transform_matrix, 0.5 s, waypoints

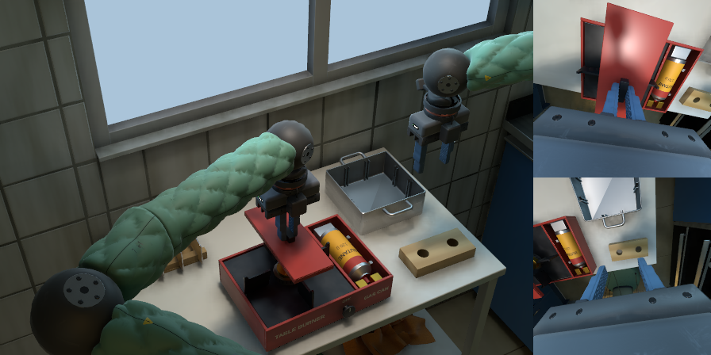R 706 -70 1062, 0 0 -100, 13 -99 0, 54. L 682 251 1000, 0 0 -100, 12 -99 0, 13. Camera -254 630 1985, 72 -26 -64, -35 -94 -1
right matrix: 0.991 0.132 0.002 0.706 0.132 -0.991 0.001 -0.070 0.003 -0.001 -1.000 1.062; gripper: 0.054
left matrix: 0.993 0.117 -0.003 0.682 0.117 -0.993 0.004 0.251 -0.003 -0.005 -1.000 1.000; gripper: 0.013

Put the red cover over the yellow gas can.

right matrix: 0.991 0.132 0.003 0.706 0.132 -0.991 0.002 -0.070 0.003 -0.002 -1.000 1.062
left matrix: 0.991 0.131 -0.002 0.690 0.131 -0.991 -0.002 0.129 -0.002 0.002 -1.000 0.987; gripper: 0.000
